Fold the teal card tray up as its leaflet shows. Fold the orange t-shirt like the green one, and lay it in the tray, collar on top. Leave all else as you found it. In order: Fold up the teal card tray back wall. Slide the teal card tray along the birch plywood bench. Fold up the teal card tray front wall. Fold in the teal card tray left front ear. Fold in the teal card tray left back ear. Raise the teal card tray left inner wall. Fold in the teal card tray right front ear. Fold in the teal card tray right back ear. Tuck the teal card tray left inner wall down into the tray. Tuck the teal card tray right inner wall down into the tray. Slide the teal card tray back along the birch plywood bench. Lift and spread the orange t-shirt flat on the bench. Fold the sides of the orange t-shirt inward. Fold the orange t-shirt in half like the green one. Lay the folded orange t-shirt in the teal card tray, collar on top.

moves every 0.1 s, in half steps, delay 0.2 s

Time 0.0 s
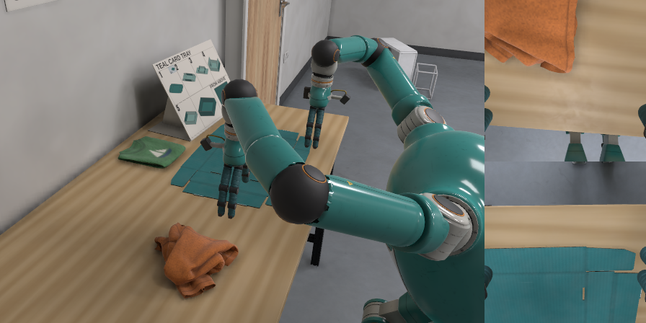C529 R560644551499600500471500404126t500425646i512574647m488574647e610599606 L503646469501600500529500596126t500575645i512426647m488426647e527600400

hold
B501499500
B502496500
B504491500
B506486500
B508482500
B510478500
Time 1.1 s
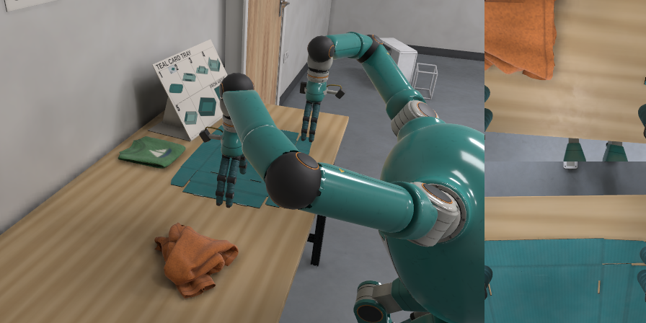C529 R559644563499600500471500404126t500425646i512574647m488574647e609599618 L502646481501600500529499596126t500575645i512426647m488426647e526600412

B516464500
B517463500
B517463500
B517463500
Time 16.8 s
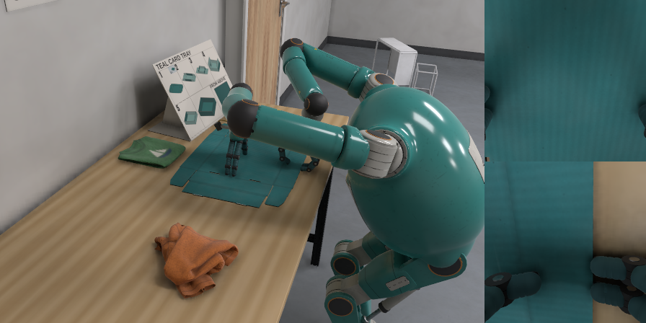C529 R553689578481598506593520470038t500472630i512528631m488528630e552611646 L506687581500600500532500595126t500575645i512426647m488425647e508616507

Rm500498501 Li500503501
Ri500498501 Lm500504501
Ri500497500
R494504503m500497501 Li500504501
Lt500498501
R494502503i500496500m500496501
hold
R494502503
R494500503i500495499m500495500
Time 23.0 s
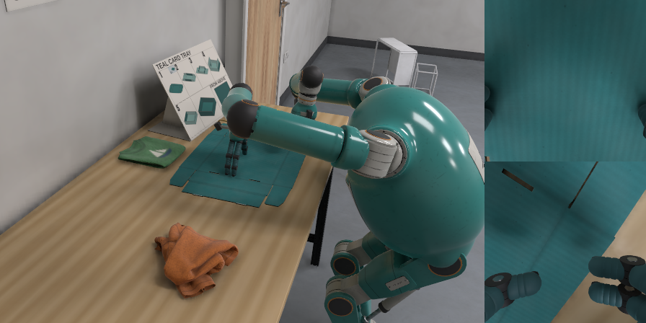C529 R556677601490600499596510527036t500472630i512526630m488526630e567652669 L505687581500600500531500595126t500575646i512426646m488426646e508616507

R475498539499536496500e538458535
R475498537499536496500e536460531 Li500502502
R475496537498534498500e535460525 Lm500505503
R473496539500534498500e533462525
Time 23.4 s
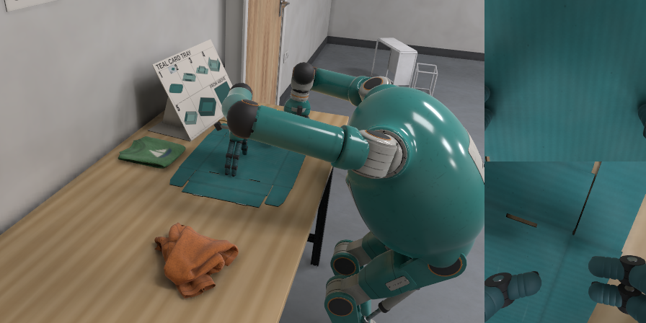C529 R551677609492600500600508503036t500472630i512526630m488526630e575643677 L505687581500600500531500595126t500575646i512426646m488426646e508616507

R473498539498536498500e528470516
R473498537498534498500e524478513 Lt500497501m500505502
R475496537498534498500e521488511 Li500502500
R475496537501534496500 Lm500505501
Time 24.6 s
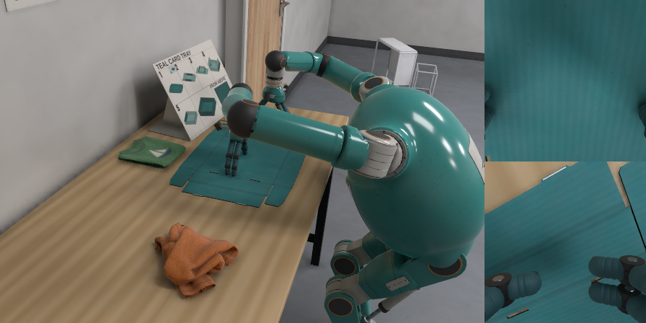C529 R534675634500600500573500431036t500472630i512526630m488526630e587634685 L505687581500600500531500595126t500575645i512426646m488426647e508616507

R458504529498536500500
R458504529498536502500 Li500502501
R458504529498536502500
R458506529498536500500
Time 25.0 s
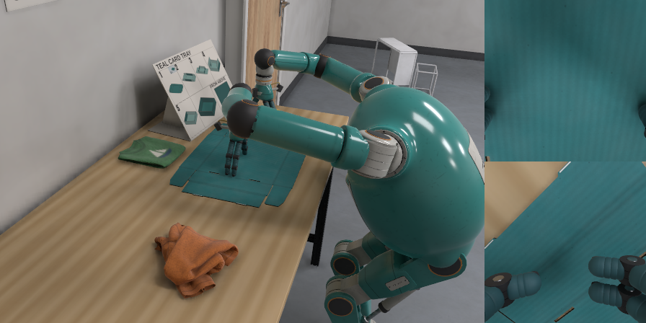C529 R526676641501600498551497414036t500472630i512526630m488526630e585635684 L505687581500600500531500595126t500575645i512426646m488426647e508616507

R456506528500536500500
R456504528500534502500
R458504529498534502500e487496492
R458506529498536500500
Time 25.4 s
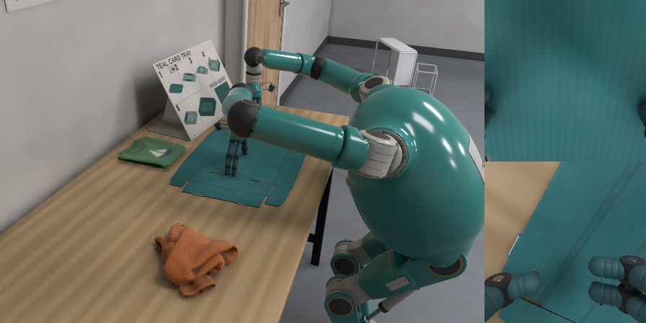C529 R516677647500600496526496403036t500472630i512526630m488526630e582636682 L505687581500600500531500595126t500575645i512426646m488426647e508616507

R458504529498536500500 Lt500496502
R458506529498536500500
R460508527498534502500
R467512518498524502500
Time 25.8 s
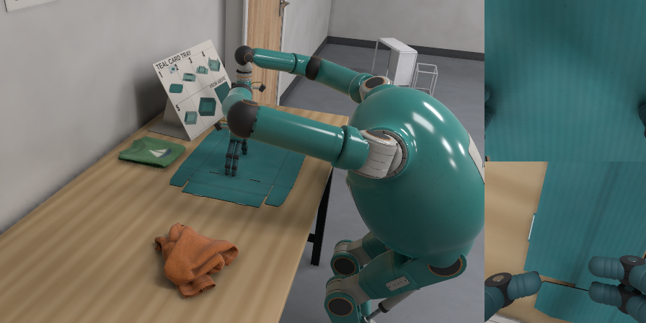C529 R507678654500600494499494400036t500472630i512526630m488526630e578636679 L505687581500600500531500595126t500575645i512426646m488426647e508616507

R474516513498518502500
R474520511498516500500
R474520513498514500500
R474520511496514501500 Li500502501
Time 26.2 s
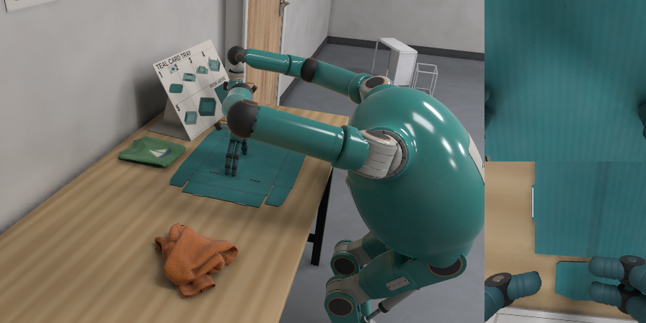C529 R500680658498600492479492402036t500472630i512526630m488526630e574637677 L505687581500600500531500595126t500575646i512426646m488426647e508616507

R481516510498512502500 Li500502502
R489510505500508500500
Lt500497501
R500500500500500500500
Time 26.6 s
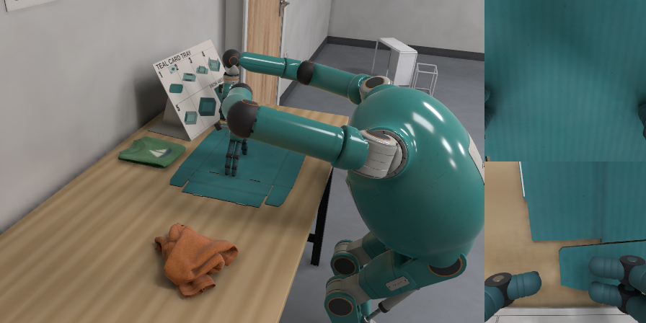C529 R495685660497599490469490405036t500472630i512526630m488526630e571639674 L505687581500600500531500595126t500575646i512426647m488426647e508616507

hold
R500502500
R498506498 Li500503500
R497510496
R497512494498500500500
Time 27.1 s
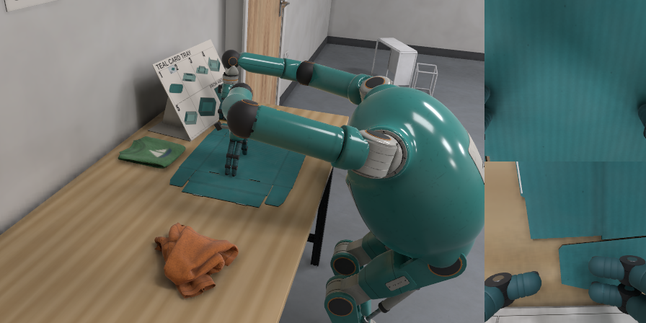C529 R495685660497599490468490406036t500472630i512526630m488526630e570639674 L505687581500600500531500595126t500575645i512426647m488426647e508616507

R497510496
R497510496498500502500
R497510496
R499510496
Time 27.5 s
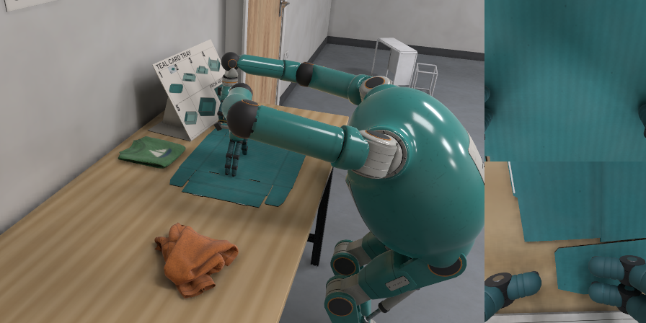C529 R494687659497599489468489406036t500472630i512526630m488526630e570640674 L505687581500600500531500595126t500575645i512426646m488426647e508616507

R499510494498500500500
R499510494
R497508496
hold
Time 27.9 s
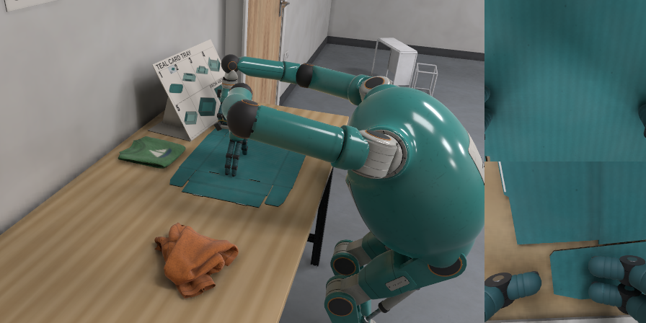C529 R494689658496599488468488406036t500472630i512526630m488526630e570641674 L505687581500600500531500595126t500575645i512426646m488426647e508616507

R498502500
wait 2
R500502500
Lm500504501
R500504500
R498504498
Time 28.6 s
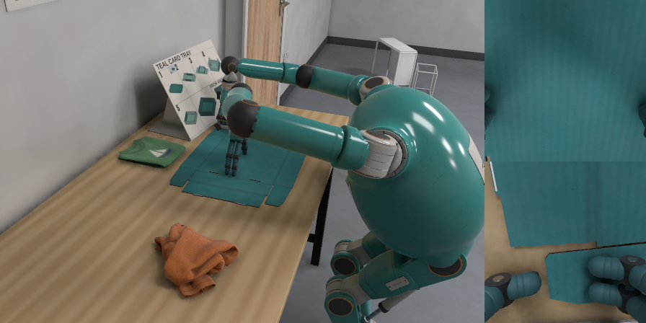C529 R494690658496599488468487406036t500473630i512526630m488526630e570642673 L505687581500600500531500595126t500575645i512426646m488426646e508616507

Lm500504502
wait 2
R498502498 Li500502502
R499502496
R497502494 Lt500496502
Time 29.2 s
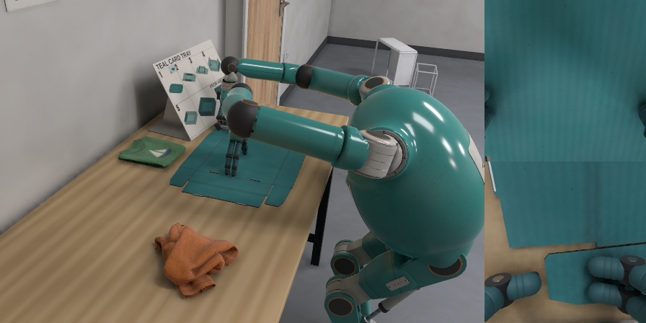C529 R494690658496599488468488406036t500473629i512526630m488526630e570642673 L505687581500600500531500595126t500575645i512426646m488426647e508616507

R497502494 Li500503501
R497502494
R497502494
R497502494
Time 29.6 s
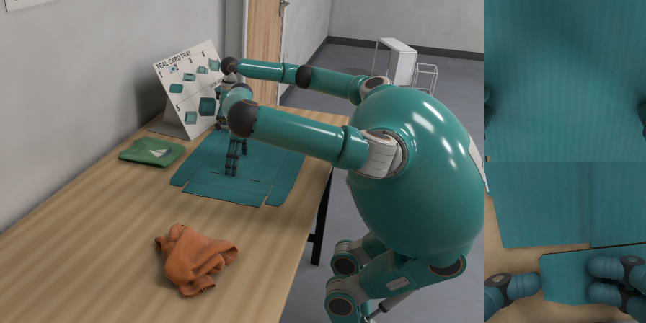C529 R493690656496599488468488406036t500473629i512526630m488526630e569642673 L505687581500600500531500595126t500575646i512426647m488426647e508616507

hold
R499502496 Lt500497501
R499500496502498500500
R499498496t500502500
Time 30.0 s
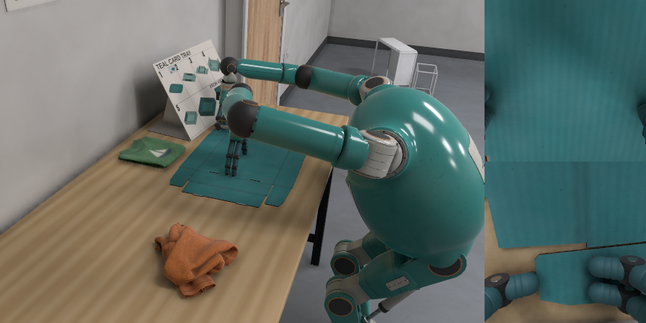C529 R493690656496599488468488406038t500471630i512526630m488526630e569642673 L505687581500600500531500595126t500575646i512426647m488426647e508616507

R499496496502500498500
R498494498504500499500t500503499
R498494498504500499500t500504499
R499494496504500499500 Lt500497501
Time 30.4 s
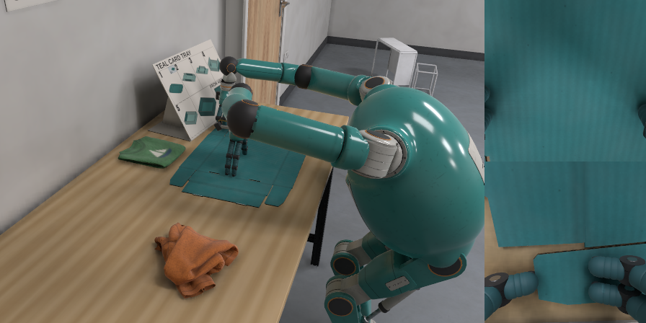C529 R493690655497599490468490406039t500470630i512526630m488526630e569642672 L505687581500600500531500595126t500575646i512426647m488426647e508616507

R497494496506500497500t500505499 Li500503500
R497492496506500497500
R499492496504500499500
R499492494504500499500t500505498
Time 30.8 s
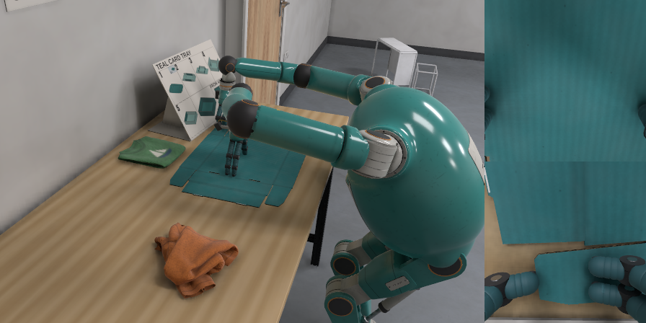C529 R493688655499600495468495405038t500471630i512526630m488526630e567641671 L506687581500600500531500595126t500575645i512426646m488426647e508616507

R497492494506500499500 Li500503501
R497492494506500499500 Lm500505502
R497494496506500499500 Li500503502
R498494500506500497500t500499500
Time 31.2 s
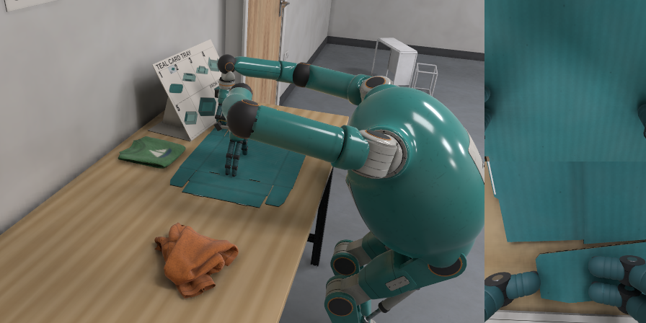C529 R493687655500600498468498405035t500474629i512526630m488526630e566640670 L506687581500600500531500595126t500575645i512426646m488426647e508616507

R498494498t500497501 Li500502502
R498496498502500498500
R500500500502500500500
hold
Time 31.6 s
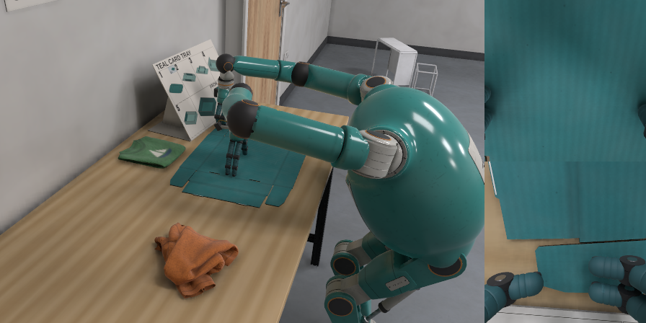C529 R493685654501600502468502405035t500474629i512526630m488526630e565639669 L506687581500600500531500595126t500575645i512426647m488426647e508616507

Lt500497502
R500498500 L502512498t500496502
R505486495498500500500 L500500498
R508472489e505482505 L498484500i500502500
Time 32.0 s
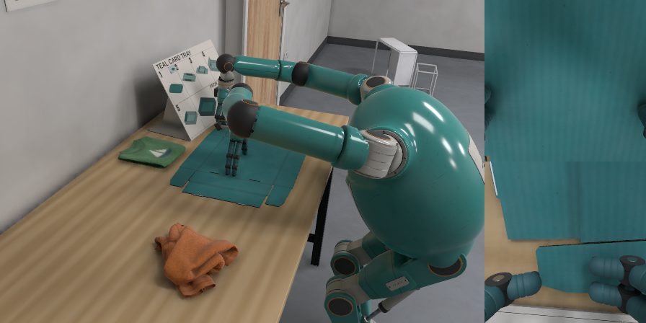C529 R493685654501600503468503405036t500473630i512526630m488526630e565638669 L506687581500600500531500595126t500575646i512426647m488426647e508616507

R512464485498500502500 L496470501t500497501
R513466481496500501500 L492462499t500501499i500499499m500498499
R513478465 L472470484502500500500t500503499i500497499m500496499
R511490445 L452482469502500498500m500496498e500492468
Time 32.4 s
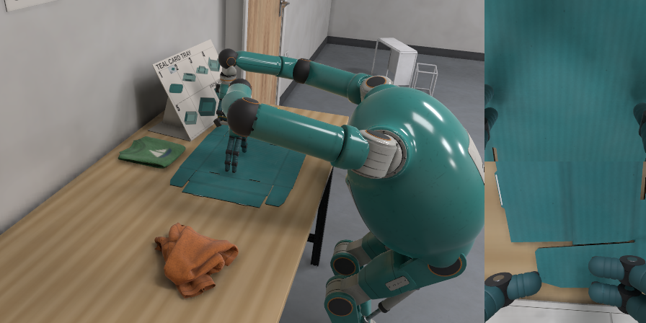C529 R495679652500600501468501405036t500473630i512526630m488526630e566636670 L505683581501600500532500595124t500571647i512429648m488430648e508614507

R513496435 L443488460502500498500t500502499
R513498435e489482490 L441486460504500499500t500501499
R514498437 L443486460504500499500
R514496437 L443486460504500499500
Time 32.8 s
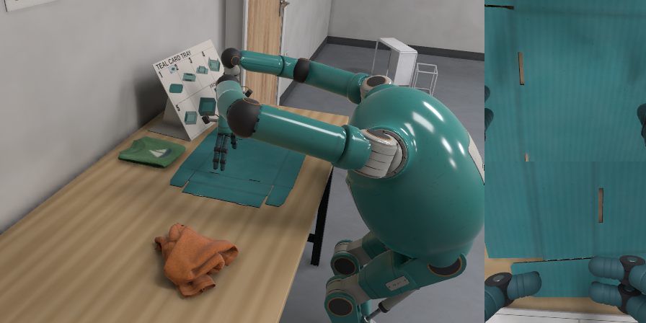C529 R497677640500600500468500405036t500473630i512526630m488526630e565635669 L495678574501600502532498595126t500574646i512426647m488427647e508612501

R513496435 L441488462
R511496435 L441488462502500500500
R512496437e483482480 L443486460504500499500
R512496441e486472482 L446488463
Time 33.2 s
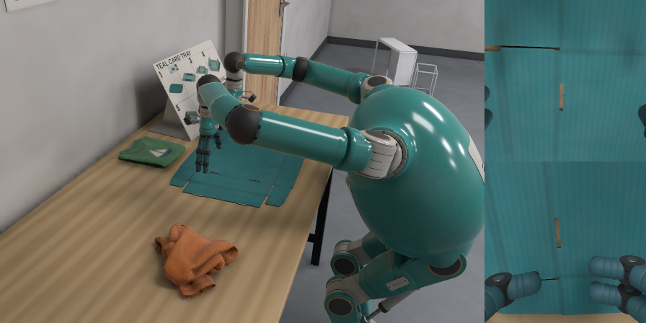C529 R500676626500600500468500405036t500473630i512526630m488526630e562633667 L482676566503600505532495595126t500575645i512426647m488426646e508614494

R507498465e491488489 L467494477
R504502488e493500493
hold
L500498500
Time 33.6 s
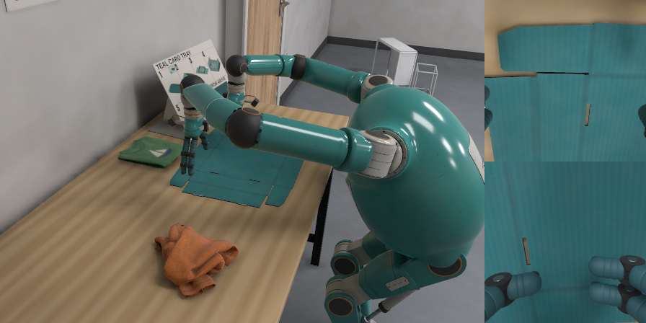C529 R502675616500600500468500405036t500473630i512526630m488526630e559630663 L473674560503600507531493595126t500575645i512426647m488426646e508614491

R500500500500500500500
Rt500495506i500506506m500506506 L500500500
Rt500482514i500521515m500521515
Rt500463516i500537516m500537516
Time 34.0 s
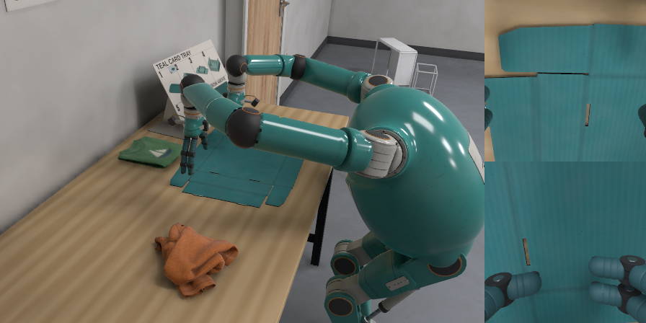C529 R502675616500600500468500405036t500472630i512526631m488526630e559630663 L473673560503600506531493595126t500575645i512426647m488426646e508614491

Rt500464511i500540510m500540510
Rt500470502
Rt500484499i500514499m500514499
Ri500504499
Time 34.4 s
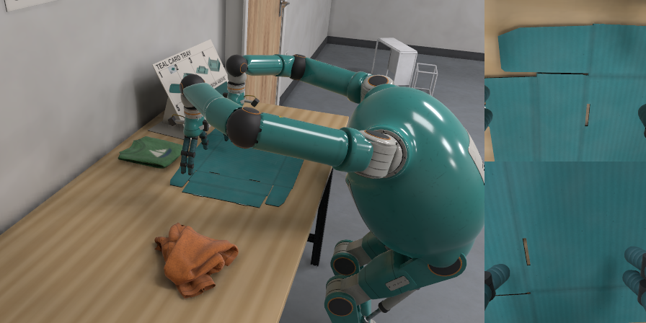C529 R502675616500600500468500405113t500436647i512566648m488566648e559630663 L473673560503600506531493595126t500575645i512426647m488426646e508614491

hold
hold
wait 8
R501504492 L495502495502500500500t500497500i500503500m500503500
R500506482 L489506490t500493503i500505502m500506502
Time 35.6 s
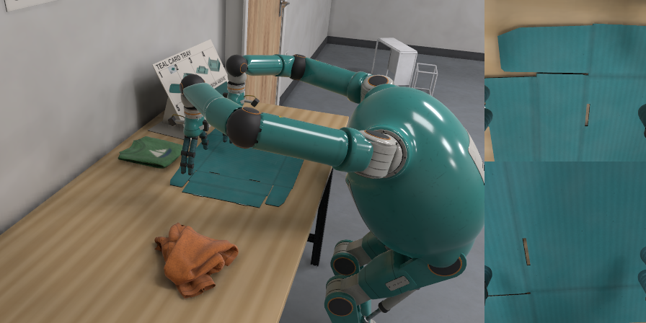C529 R502675616500600500468500405126t500425646i512574647m488574647e559630663 L473673560503600506531493595126t500575645i512426647m488426646e508614491

R501508478 L485506488t500496500i500503500m500504500
R501508480 L485506488502498498500t500496500i500504500m500505500
R503508480 L487506490
R503508478 L487506490502500500500t500496499i500506499m500504499
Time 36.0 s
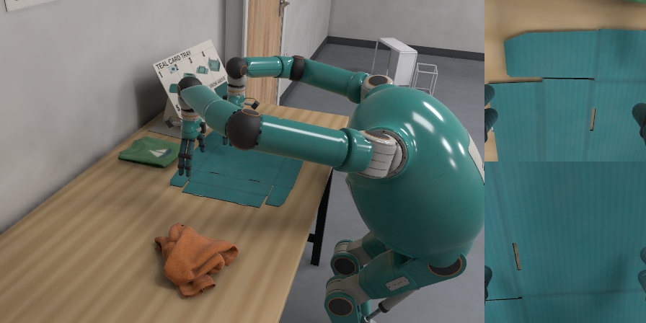C529 R502676612500600500468500405126t500425646i512574647m488574647e558631662 L470674558503600507531492595122t500570647i512430648m488431647e508615490

R503510478 L487506490i500503499m500504499
R501510478 L485506488502500500500t500494500i500507500m500504500
R501508480 L487506488502500498500i500504500m500505500
R501508480 L487506490502500498500t500494500i500505500m500506500
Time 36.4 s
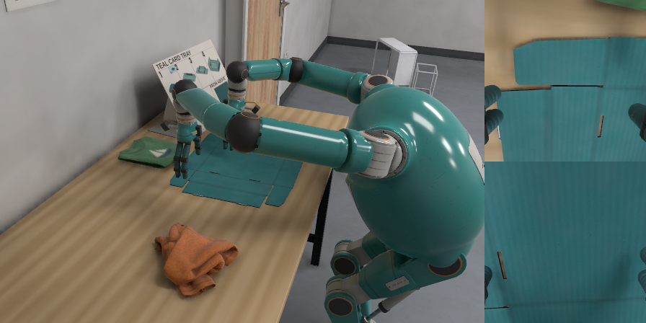C529 R503678608500600500468500405126t500425646i512574647m488574647e556632660 L468676556503600509531491595112t500566645i512436647m488437646e508616489

R503508480 L487506490t500492500i500504500
R503508478 L487506490502500500500t500491500i500508500m500506500
R501508478 L487506488t500493500i500505500m500506500
R501508480 L487504488502500500500t500494500i500508500m500506501
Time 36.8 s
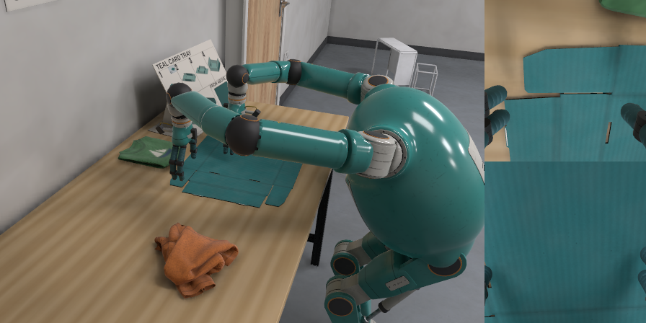C529 R503680603500600500468500405126t500425646i512574647m488574647e555633657 L465677553504599510531489594098t500558646i512441647m488442646e508618488

R502508488 L487504490t500495500i500504500m500506500
R501508496 L487506490502500498500t500494500i500505500m500505500
R500508500 L487506490t500494500i500505500m500505500
R500508500 L487506488502500500500t500493497i500508498m500505500
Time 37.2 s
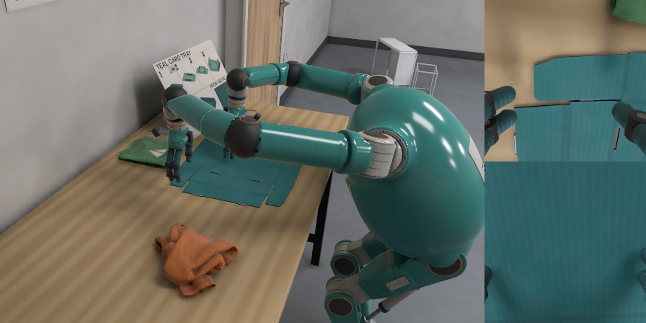C529 R503682600500600500468500405126t500425646i512574647m488574647e553634655 L462678551504599512531488594084t500550646i512449647m488449647e508619487

R500510500 L487506488502500500500t500495496i500505500m500505500
R500510500 L487506488t500495494i500505497m500505498
R500508500 L491506495t500499498i500506494m500505496
R500508502 L496506497t500496494i500506493m500506493
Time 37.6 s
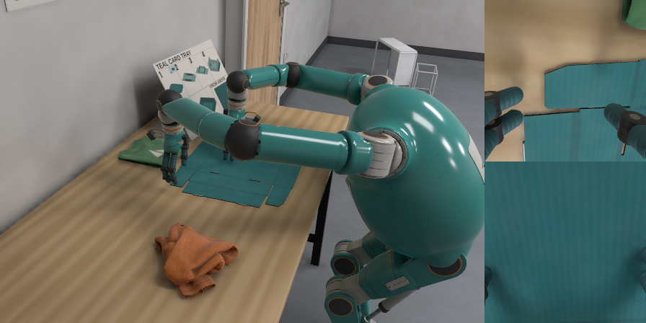C529 R503684600500600500468500405126t500425646i512574647m488574647e553635655 L459680549505599513531486594070t500543643i512456646m488455646e508620487

R500508502 L498506498i500505493m500505493
R500508500 L498508498t500496494i500504493m500504493
R500508500 L498508498m500503494
R500508500 L498506498t500498497i500503494m500504493
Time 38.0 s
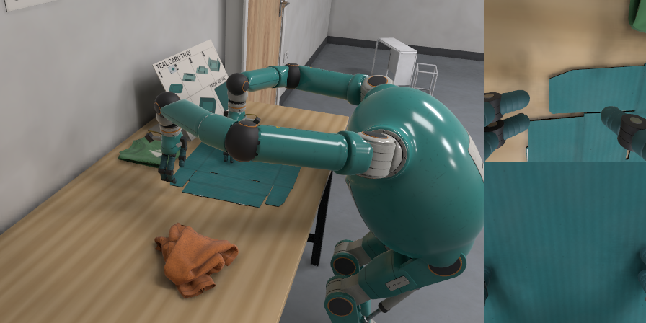C529 R503685600500600500468500405126t500425646i512574647m488574647e553636655 L458681548505599513531486594058t500538637i512463638m488462639e507621487

R500508500 L496506497
R500510500 L496508497t500498497i500504497m500504496
R500514500m500499500 L498508498t500497496
R500516500t500501500 L498506498t500497497i500504499m500504499
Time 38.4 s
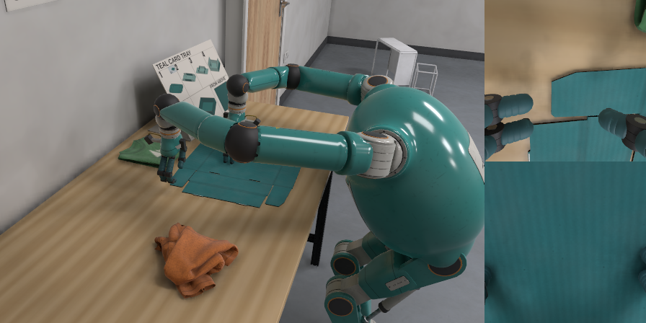C529 R503686600500600500468500405126t500424646i512574646m488575646e553637655 L458682547505599513531486594051t500536633i512467632m488467632e507622487

L496506499t500496499
Rm500499501 L496508499t500497500i500504500m500504500
L496508499t500497500m500503500
Rt500502501i500500501 L496506497t500497500
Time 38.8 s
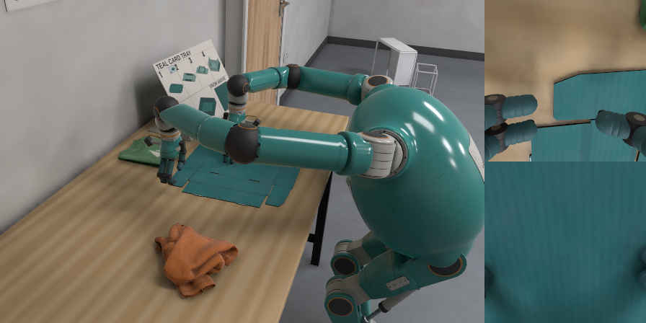C529 R503687600499600499468499405126t500424645i512574646m488574646e554637656 L457684547505599513531486594044t500532630i512471630m488471630e507622487

Rt500503501 Lt500494498i500502499m500502499
Lt500492497i500504498m500504498
L498502500t500499500i500501500m500501500
Ri500499500 Li500499501m500499501
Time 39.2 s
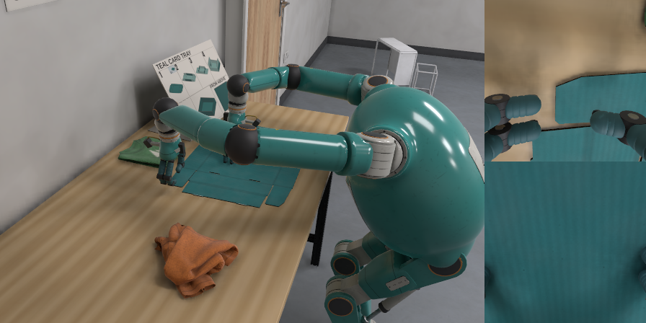C529 R503687600499600499468499405126t500424645i512574647m488575646e554637656 L457685547505599513531486594036t500527629i512474630m488474630e507623487

Rt500503501m500498501
hold
hold
Rt500504502 L500504502502500498500
L501508504
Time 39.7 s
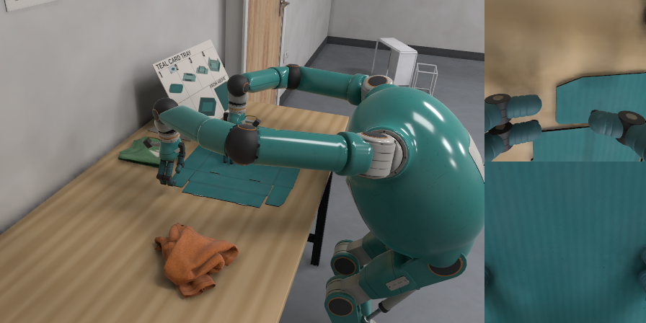C529 R503687600499600499468499405126t500424645i512574646m488575647e554637656 L457685547505599513531486594036t500527629i512474631m488474631e507623487

L501512504502500498500
Rm500497501 L501512504504500499500
Rt500504502 L501510504
Ri500498501 L501510504502500500500
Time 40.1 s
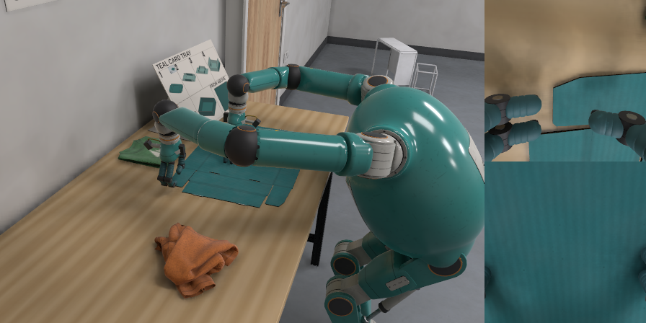C529 R503687600499600499468499405126t500424645i512574646m488575647e554637656 L458686547506599515531484594036t500527629i512474631m488473631e507624487

L501510504502500500500
Rt500505502 L499510504502500498500
L499510504502500498500
L501512504502500498500
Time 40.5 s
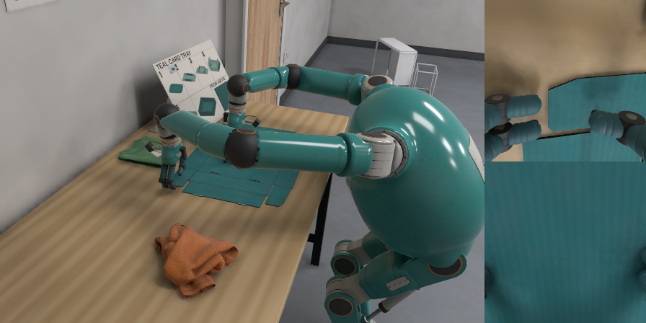C529 R503687600499600499468499405126t500424645i512574647m488574647e554637656 L458688548506598517531482594036t500527629i512474631m488473631e507625486

hold
Rm500497501 L500502502502500500500
L498500502
Rt500505502 Le500492502
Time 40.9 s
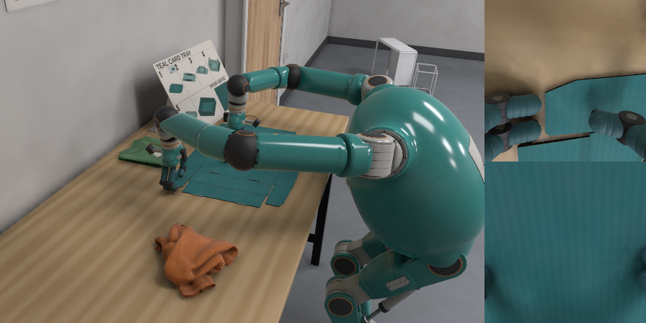C529 R503686600499600499468499405126t500424645i512574647m488574646e554637656 L459690549507598518530481593036t500527629i512474631m488473631e507626486

hold
Ri500498500
hold
L500502500
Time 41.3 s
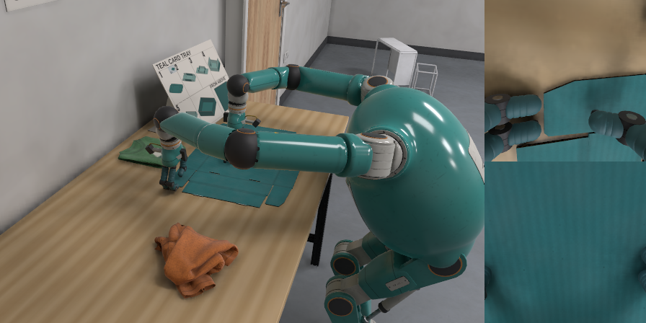C529 R503687600499600499468499405126t500424645i512574646m488574646e554637656 L458690549507598518531480593036t500527629i512474631m488473631e507625486

L500504502
Ri500498501m500496501 L499504506
Rt500506502 L501502508
L501500506
Ri500497502m500496502 L501500506
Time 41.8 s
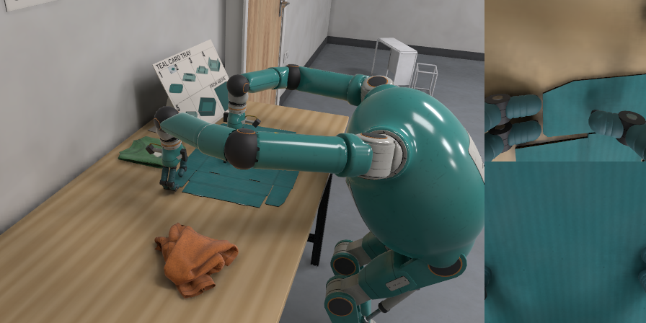C529 R503687600499600499468499405126t500424645i512574646m488574646e553637656 L459690550507598518531480593036t500527629i512474631m488473631e507625486

L501500506
L501502508
Rm500496502 Li500502499m500501500
Lm500502500
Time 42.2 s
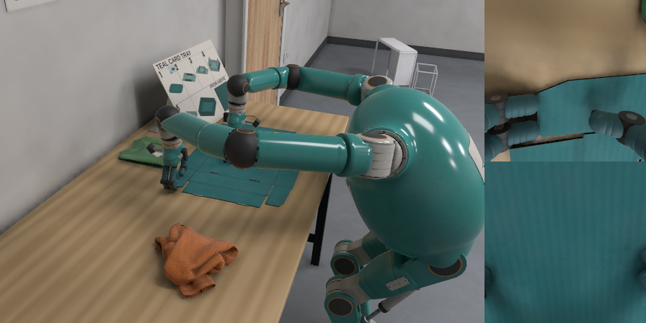C529 R503687600499600499468499405126t500425645i512574646m488574646e554637656 L459690550506598518530481593038t500527629i512472631m488472631e507625487

Li500503499m500503499
Rm500496502 Li500504499
Lm500504499
L501500506i500505499
L501498506498500500500m500504499
Lm500505499
L501498506i500505498
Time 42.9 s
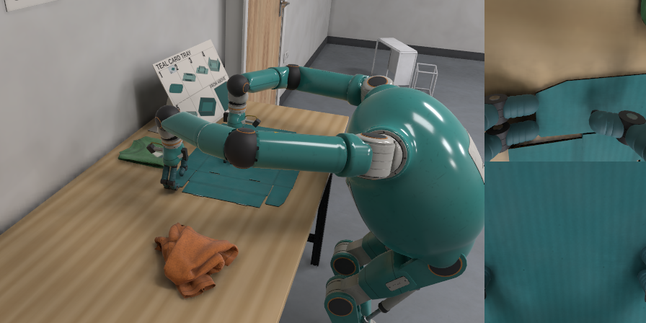C529 R503686600499600499468499405126t500425645i512574647m488574647e554637656 L459690551506598518530481593038t500527629i512472631m488472631e507625487

L501498506498502500500i500506498
L501498508m500505499
Rt500507503m500496501 L501498508
L501498508498500502500
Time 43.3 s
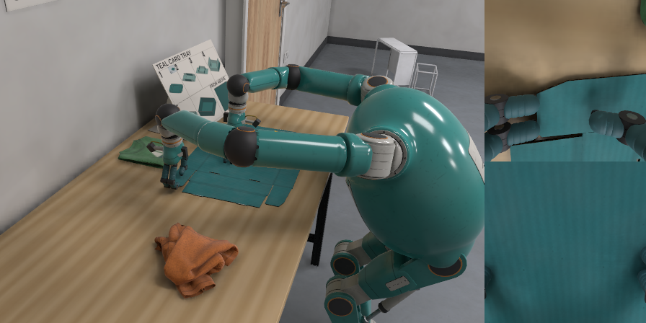C529 R503686600499600499468499405126t500425645i512574647m488574647e554637656 L459689551506599516530483594038t500527629i512472631m488472631e507625488

L501498508i500506498m500505498
L501498508
Rt500506502i500498500 Lm500505498
hold
